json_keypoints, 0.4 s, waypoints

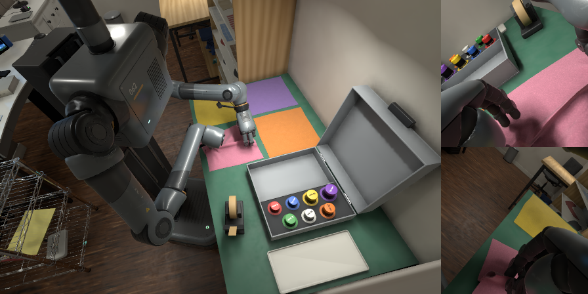R 219 99 797, 0 0 -100, -43 90 0, 0, tips 18 46 120, 25 60 125, 6 55 123, -14 43 56. L 360 170 790, 1 -1 -100, -49 87 -1, 53, tips 17 -13 123, 27 -82 125, 6 -82 125, -13 -40 67. Base. Camera 476 -449 1599, -22 55 -80, 97 19 -13
{"right": {"points": [218.3, 98.7, 917.5, 222.8, 89.9, 797.5, 214.2, 108.0, 797.5], "thumb": [17.8, 46.0, 120.4], "index": [24.6, 59.6, 124.7], "middle": [5.6, 54.9, 123.1], "ring": [-13.6, 42.8, 56.0]}, "left": {"points": [358.7, 171.8, 909.6, 341.7, 202.0, 789.1, 377.7, 138.7, 790.2], "thumb": [16.9, -13.0, 123.5], "index": [26.8, -82.4, 124.8], "middle": [5.6, -82.4, 124.6], "ring": [-13.1, -40.1, 66.8]}, "base": [0.0, 0.0, 0.000]}

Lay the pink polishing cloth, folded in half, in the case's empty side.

{"right": {"points": [218.0, 98.5, 917.7, 222.6, 89.8, 797.7, 213.9, 107.8, 797.7], "thumb": [20.8, 68.9, 108.3], "index": [23.6, 41.7, 117.4], "middle": [5.6, 42.6, 116.3], "ring": [-13.4, 42.4, 56.1]}, "left": {"points": [358.9, 172.1, 906.4, 343.2, 201.1, 786.0, 376.7, 140.3, 786.9], "thumb": [17.0, -14.4, 123.5], "index": [26.7, -80.2, 124.8], "middle": [5.6, -80.4, 124.6], "ring": [-13.1, -40.1, 66.9]}}
